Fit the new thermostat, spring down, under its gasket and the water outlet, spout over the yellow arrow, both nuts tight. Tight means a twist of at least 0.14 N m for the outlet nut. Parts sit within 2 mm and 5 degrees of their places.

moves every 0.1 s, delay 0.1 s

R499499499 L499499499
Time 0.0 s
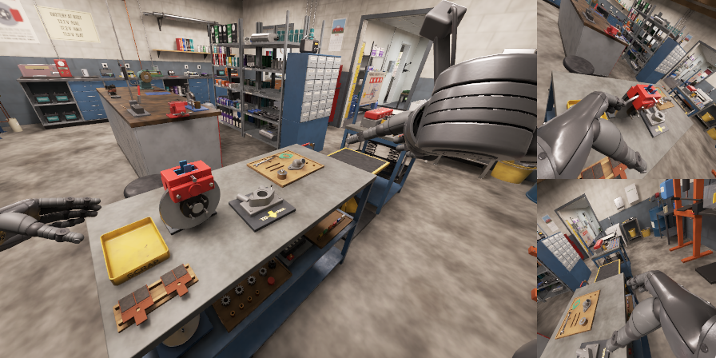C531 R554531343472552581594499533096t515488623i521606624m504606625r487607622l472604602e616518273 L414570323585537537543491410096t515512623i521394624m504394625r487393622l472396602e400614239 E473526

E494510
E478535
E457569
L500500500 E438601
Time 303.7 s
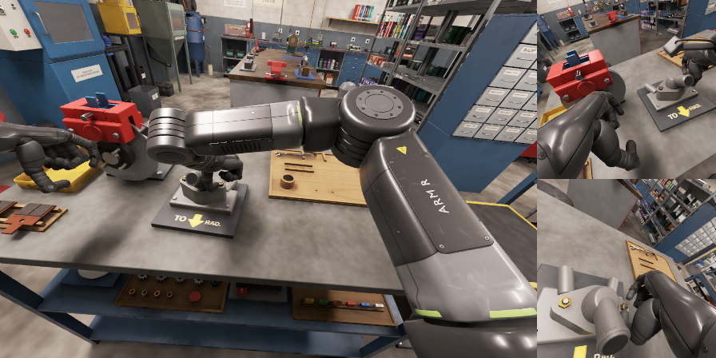C539 R477587349504600506554493584010t518529607i518565608m507543574r490539564l479538559e540528319 L414570329541591495487501401031t516485608i516421609m506456574r490460566l478461560e388574246 E474528

R501501500500488500500r500501501
R502502500499483500500
R502500500499482501500r500500501
R501499500500481501500
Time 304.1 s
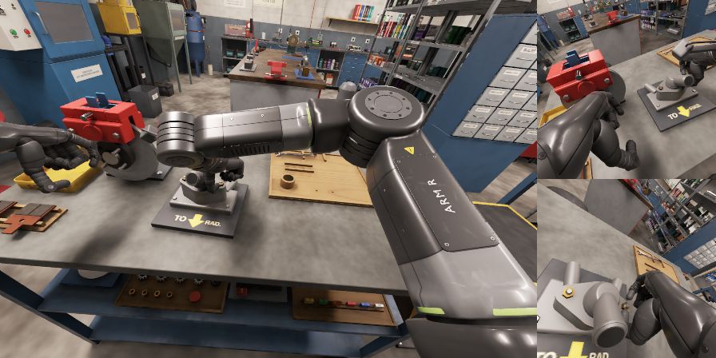C539 R478588350503600506539494592010t518529607i518565608m507543574r490540566l478539560e544529320 L414570329541591495487501401031t516485608i516421609m506456574r490460566l478461560e388574246 E474528

R501499500501481500500
R501499500500480500500e519500501
R501499500500481500500
R501499500500481500500
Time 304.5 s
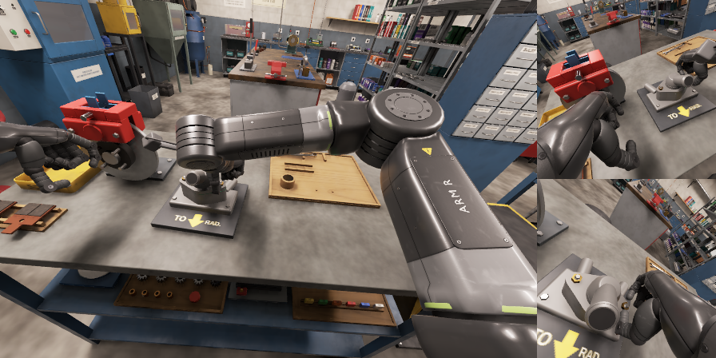C539 R477588350501600506511494599010t518529607i518565608m507543574r490540566l478539560e553528320 L414570329541591495487501401031t516485608i516421609m506456574r490460566l478461560e388574246 E474528

R501499500500481500500
R501499500500481501500
R500499500500481501500e519504500
R501499500500480500500
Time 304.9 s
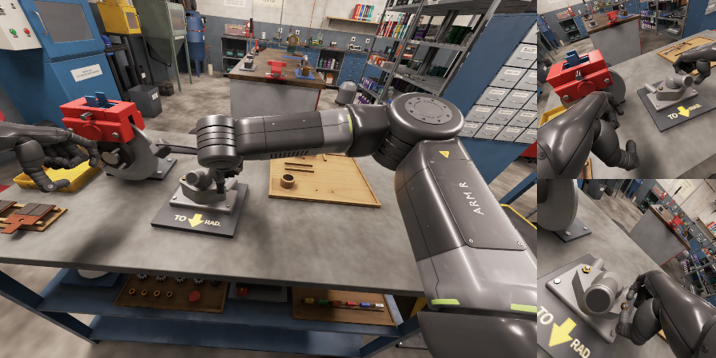C539 R477588350499600506488494599010t518529607i518565608m507543574r490540566l478539560e559530321 L414570329541591495487501401031t516485608i516421609m506456574r490460566l478461560e388574246 E474528

R501499500500481500500
R501500499500481500500
R500501499500481500500
R500500500500485500500
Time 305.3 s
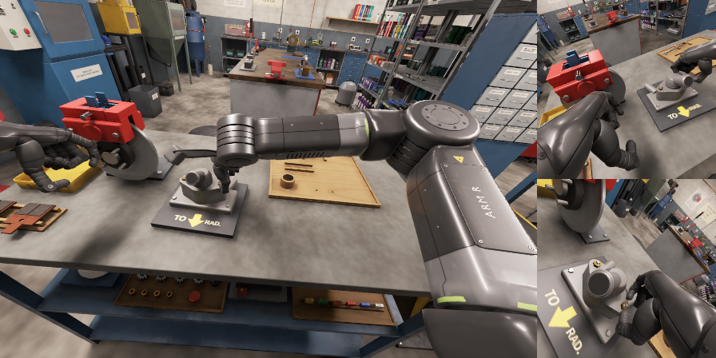C539 R477588350498600506462494592010t518529607i518565608m507543574r490540566l478539560e566532320 L414570329541591495487501401031t516485608i516421609m506456574r490460566l478461560e387574246 E474528

hold
hold
Rt499501500
hold
Rt500503500i500496500
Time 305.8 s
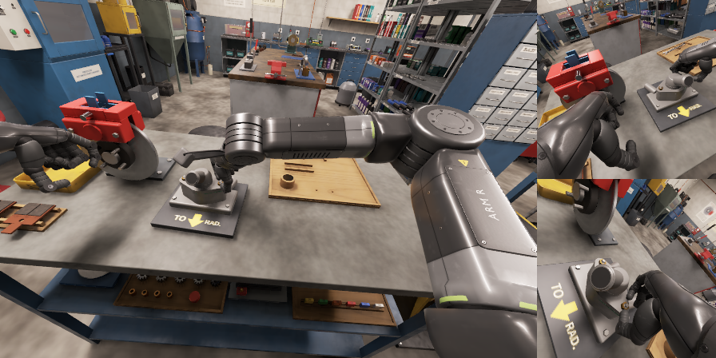C539 R477588350498600506454494588009t517530607i518565608m507543574r490540566l478539560e569533320 L413570329541591495487501401031t516485608i516421609m506456574r490460566l478461560e387574246 E474528

R500499498500500501500t500505500i500495500
R500498498i500495500e499496499
R500498498t500501500i501494500e499496499
Rt501497500i501495500e498499500
R500499499499500500500i501494499
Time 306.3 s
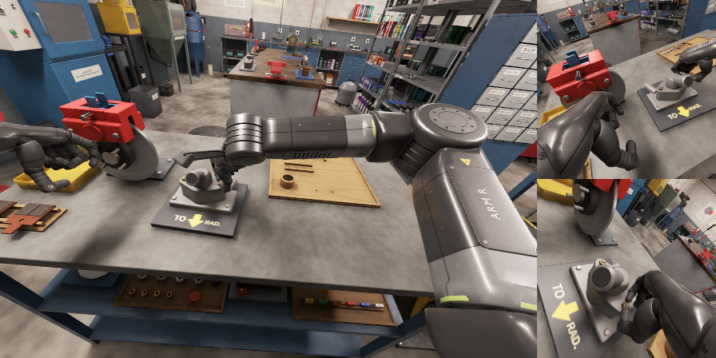C539 R477588350497600506453493588003t517533607i518559608m507543574r490540566l478539560e569532320 L413570329541591495487501401031t516485608i516421609m506456574r490460566l478461560e387574246 E474528

Rt501504498i501495497r500500499
Rt501514493i502488492m500500497r500500497l500500498
Rt502522488i504482486l501500497
Rt502522487i503481485m500500497r500500497
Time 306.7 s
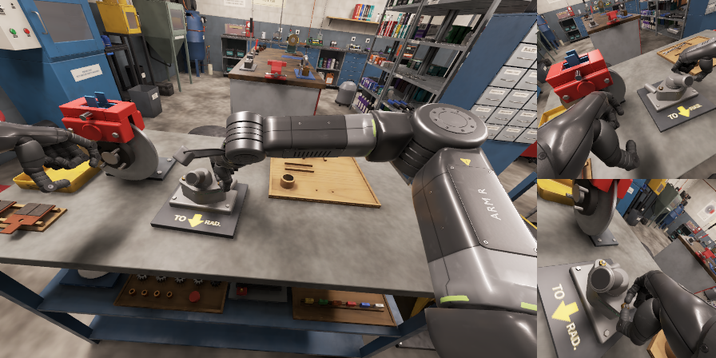C539 R477588350497600505454494588002t518533606i521556608m507543572r490540564l478539559e570532320 L414570329541591495486500401031t516485608i516421609m506456574r490460566l478461560e387574246 E474528

Rt503523486i502479484m500500497r500500497l501501497
Ri504478483m500500497r500500497
Rm500500497r500500497l500500498
Rm500500497r500500497l500500498
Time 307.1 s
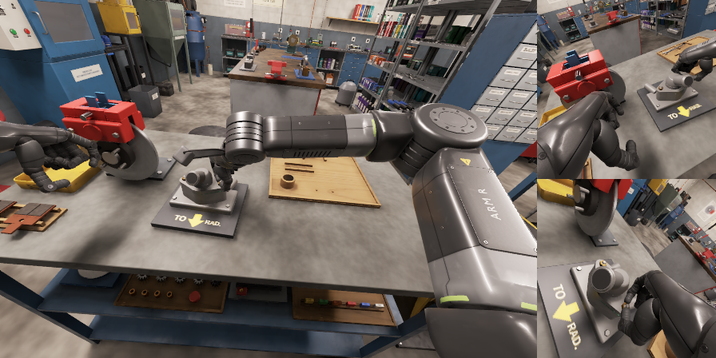C539 R477588350497600505453494588001t517534607i519557609m507543569r490540561l479540555e570532320 L414570329541591495487501401031t516485608i516421609m506456574r490460566l478461560e388574246 E474528

hold
Rm500500497r500501497l500501498
hold
hold
Rm500501498r499501499l500501498
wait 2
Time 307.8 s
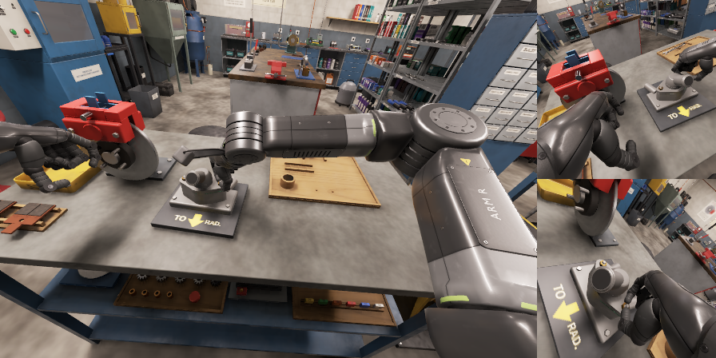C539 R477588350497600505453494588002t517534607i519557609m507545563r490543556l478542551e569532320 L414570329541591495487501401031t516485608i516421609m506456574r490460566l478461560e388574246 E474528

Rr500502499
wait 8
R501500499501504500500
R502500499501508500500
R502500499500510500500
R501500499500510500500
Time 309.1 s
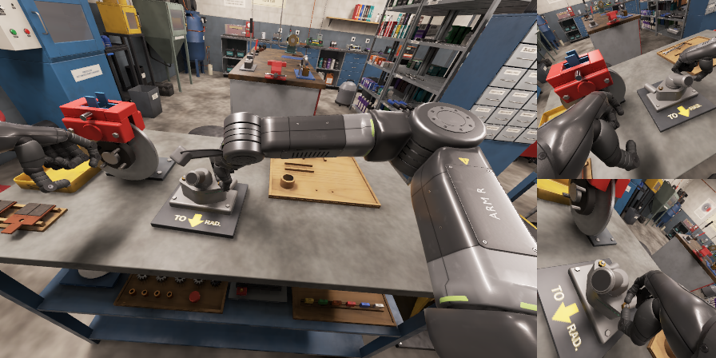C539 R477588350497600506458494590002t517534607i519557609m507545563r490543556l478542551e568532320 L414570329541591495487501401031t516485608i516421609m506456574r490460566l478461560e388574246 E474528

R501500499500509500500
R501500499500509500500
R501500499500509500500
R501500499500510500500
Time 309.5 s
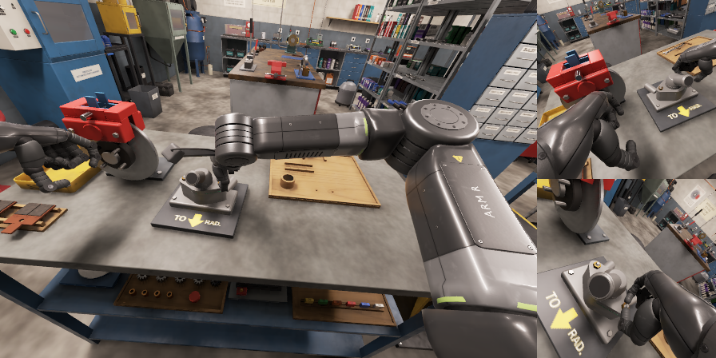C539 R477588350498600506469494595002t517534607i519557609m507545563r490543556l478542551e565531320 L414570329541591495487501401031t516485608i516421609m506456574r490460566l478461560e388574246 E474528

R502500499500510500500
R502500499500509500500
R501500499501506500500e494497500
hold
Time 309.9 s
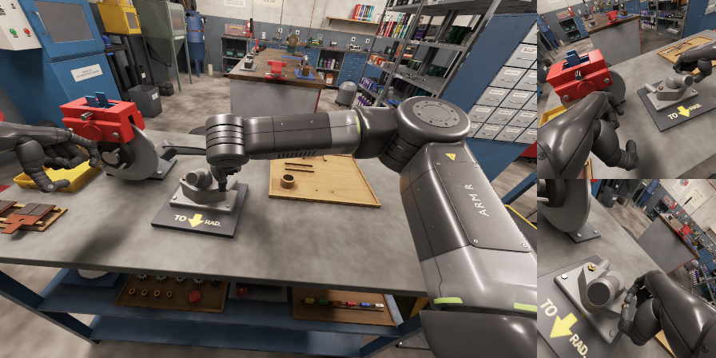C539 R477588350499600506481494598002t517534607i519557609m507545563r490543556l478542551e562531321 L414570329541591495487501401031t516485608i516421609m506456574r490460566l478461560e388574246 E474528

hold
hold
hold
R502500499499504500500
R502500499499508501500
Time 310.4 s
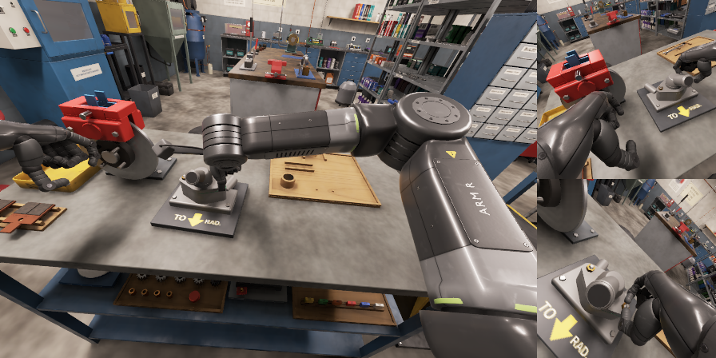C539 R477587350499600506484494598002t516534607i519557609m507545563r490543556l478542551e561529320 L414570329541591495486501401031t516485608i516421609m506456574r490460566l478461560e388574246 E474528

R502500499499511501500
R502500499500512500500t506523485
R502500499500512500500
R501500498500512500500
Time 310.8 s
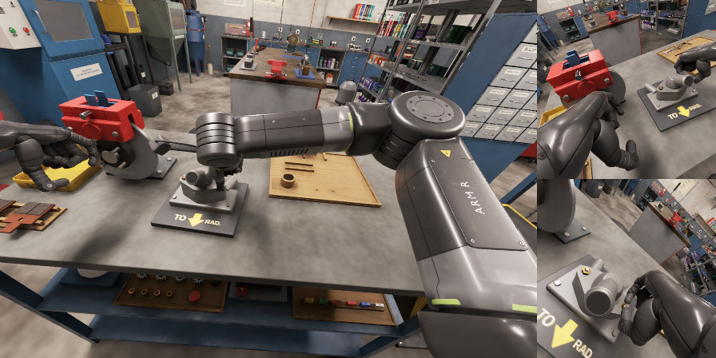C539 R477587349499600506498494600002t517534607i519557609m507545563r490543556l478542551e557529320 L414570329541591495486501401031t516485608i516421609m506456574r490460566l478461560e388574246 E474528

R501500499500511500500
R501500498500511500500e486497499
R501500498500512500500
R501500498500511500500
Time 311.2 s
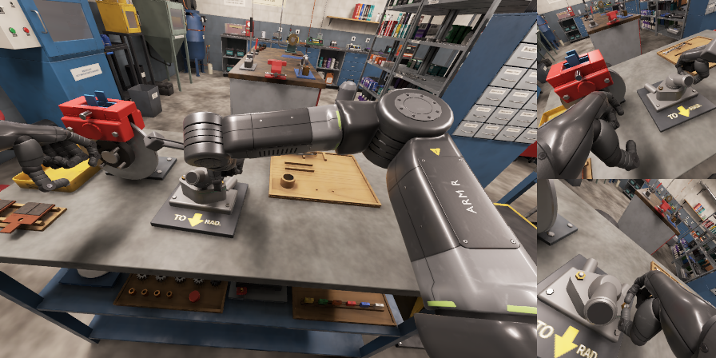C539 R477588350500600506512494599002t517534607i519557609m507545563r490543556l478542551e553528320 L414570329541591495486501401031t516485608i516421609m506456574r490460566l478461560e388574246 E474528

R501500499500508500500
hold
hold
R501501499500505500500
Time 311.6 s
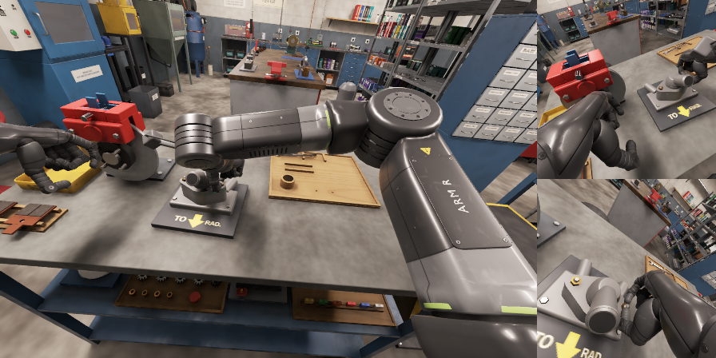C538 R477588350501600506521494598002t517534607i519557609m507545563r490543556l478542551e551529321 L413571329541591495487501401031t516485608i516421609m506456574r490460566l478461560e388574246 E474528

R501501498500509500500
R501501498500511500500
R501501498500511500500
R501501498500511500500
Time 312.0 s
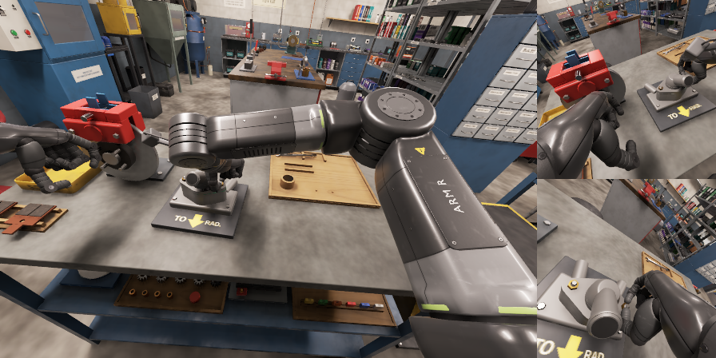C538 R477588350501600506530494595002t516534607i519557609m507545563r490543556l478542551e548529320 L413570329541591495487501401031t516485608i516421609m506456574r490460566l478461560e388574246 E474528

R501501498500511500500
R501501498500511500500
R501501498500511500500
R501501498500511500500
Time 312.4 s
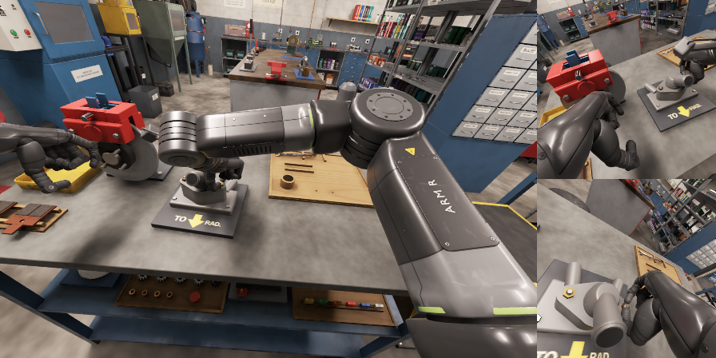C538 R477588350502600506544494589002t516534607i519557609m507545563r490543556l478542551e543530320 L413570329541591495487501401031t516485608i516421609m506456574r490460566l478461560e388574246 E474528

R501501498500510500500e489499498
R501501498500507500500
hold
hold
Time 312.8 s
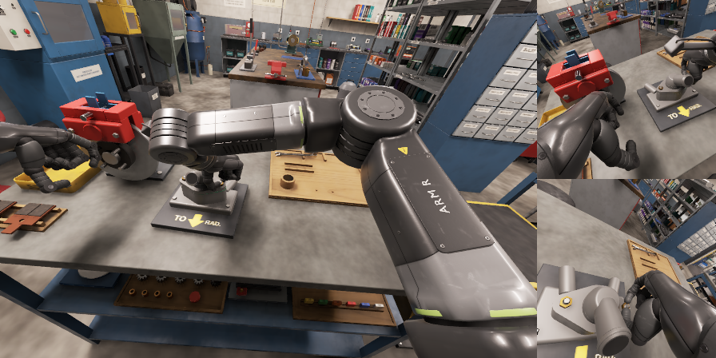C539 R477588349502600505554494584002t516534607i519557609m507545563r490543556l478542551e541529320 L414570329541591495487501401031t516485608i516421609m506456574r490460566l478461560e388574246 E474528

hold
R501499499500500500500
hold
hold
hold
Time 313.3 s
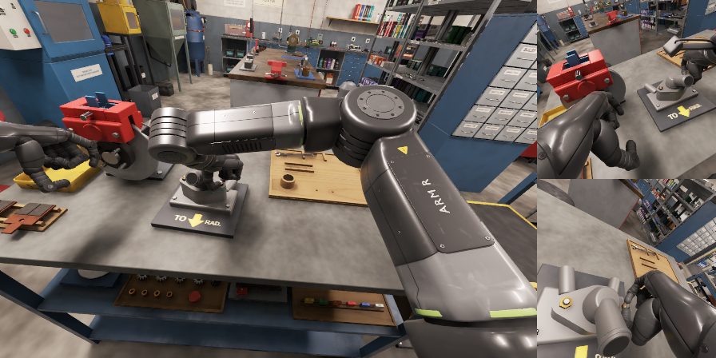C539 R477588349503600505553494584002t516534607i519557609m507545563r490543556l478542551e541528319 L414570329541591495487501401031t516485608i516421609m506456574r490460566l478461560e388574246 E474528

R501499499500500500500
Rt508523485i505478483
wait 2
Rt508522486i505479484
Rt504511494i502489493
Rt500499500i500499500
Ri500501500
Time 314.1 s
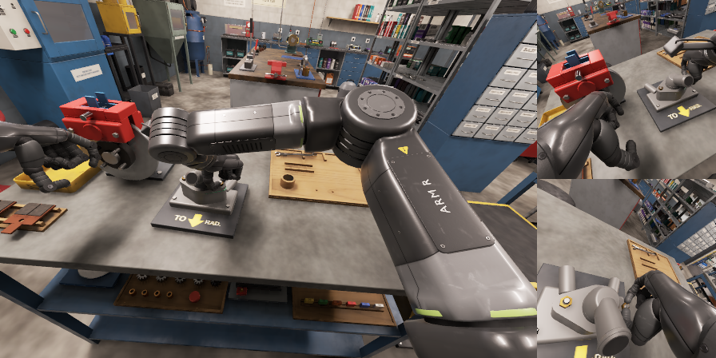C539 R477588349503600505553494585002t516534607i519557609m507545563r490543556l478542551e541528319 L414570329541591495487501401031t516485608i516421609m506456574r490460566l478461560e388574246 E474528

Rt500498500i500502500
Rt500497500i500503500
Rt500496500i500504500
Rt500496500i499506499m500499505r500499502l500499501
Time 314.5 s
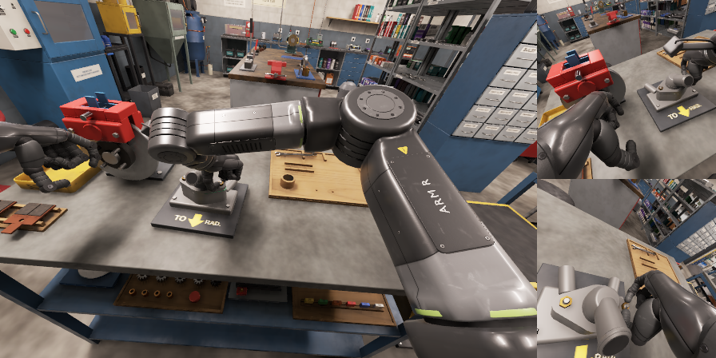C539 R477588349503600505553494584006t516531607i519559609m507545563r490543556l478542551e541529320 L414570329541591495487501401031t516485608i516421609m506456574r490460566l478461560e388574246 E474528

Rt501499500m500498507r500498506l501498505
Rm500499508r500498504l500498504
Rm500500506r500499507l501499506
Rm500501504r500499505
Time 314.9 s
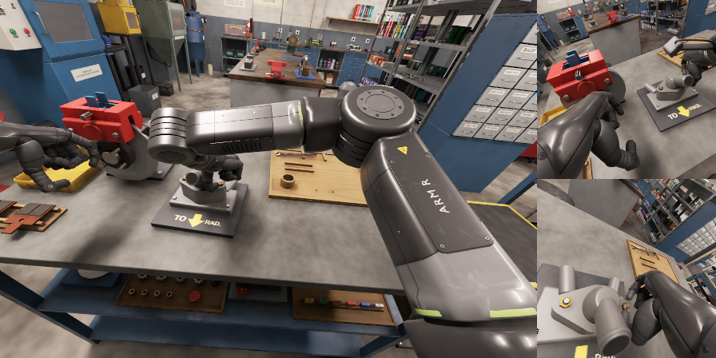C539 R477588349503600505553494584010t517529607i518565608m507543571r490541560l478540555e541529320 L414570329541591495487501401031t516485608i516421609m506456574r490460566l478461560e388574246 E474528

Rr500499505l501500504
Rr500500502l500500502
Rm500500501r500500501
hold
R502497499500499501500t500497500i499503500 Lt500497499i500503499
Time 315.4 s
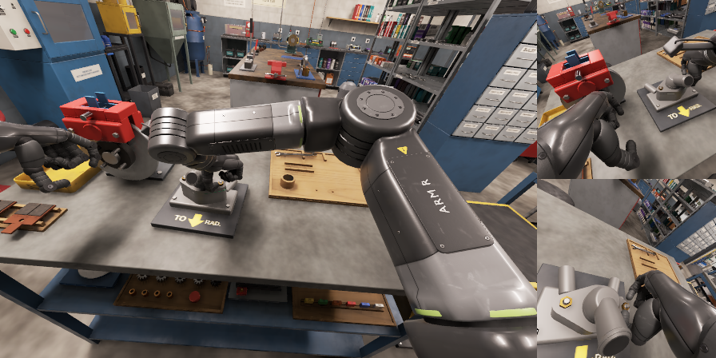C539 R477588349503600505553494584010t517529607i518565608m507544574r490540566l479539559e541529320 L414570329541591495487501401031t516485608i516421609m506456574r490460566l478461560e388574246 E474528

R505489498501496503500t499491499i498508499 Lt501492498i501509499
R509481497502492505500t498487501i498513500 Lt502489498i502511499
R517476495503488507500t498485508i498516508 Lt501490499i501511500
R523477494503485508500t498485514i498517516 Lt501492500i501505500
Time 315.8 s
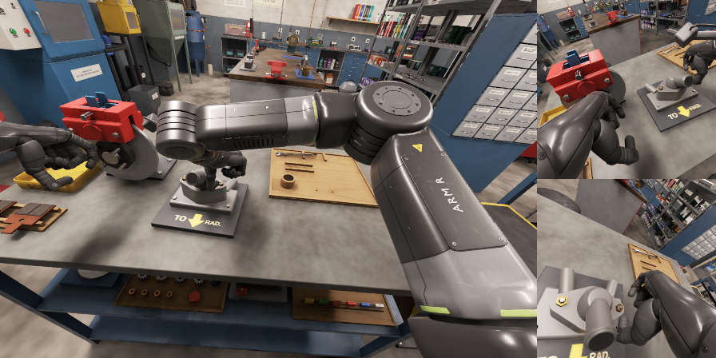C539 R480582348496600507545495589029t516517609i516578610m507544574r490540566l479539559e549526319 L414570329541591495486501401016t517475606i517432608m506456574r490460566l478461560e388574246 E474528

R528480494502484509500t499488514 Lt500499501i500501500
R530483493501484509500i500505507 Lt500501498i501506497m500500499r500500498l501499498
R532486493501484509500t501498503e560504490 Lt500504500i500502500m500500501r500499500l501500500
R533488492501484509500e561510487 Lt500498500
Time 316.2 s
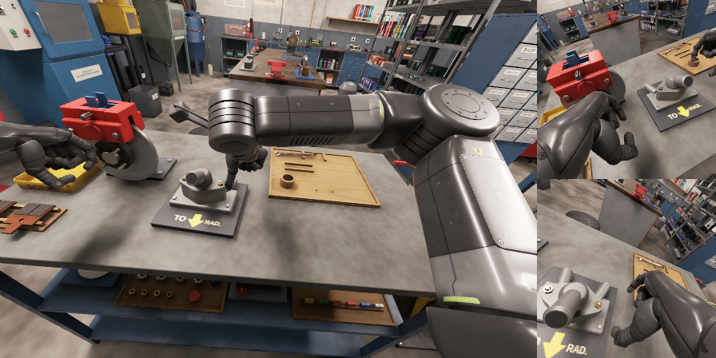C539 R489576346484598508528497596047t515505623i515590624m507544574r490540566l479539559e566526318 L413570329541591495487501401012t517473606i518436607m506456574r490460565l479461559e387574246 E474528

R533490492500484509500t500499501e561516484 Lm500500501r500500501
R533491493500484509500e560520480 Lt500498499i500502499
R533491494499484509500t500499500e556522476 Lt501491496i502510495m500500497r500500498l500499498
R533493493499484509500 Lt500499500i500500501m500500499r499500500l500499500
